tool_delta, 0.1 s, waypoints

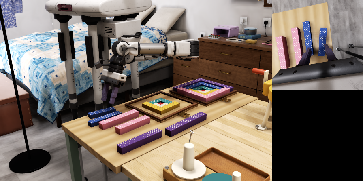R -139 460 1140, -29 92 -27, -68 0 73, 45. Camera 1391, -1 35 94, 100 4 0

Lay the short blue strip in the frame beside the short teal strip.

R512512511493499516500
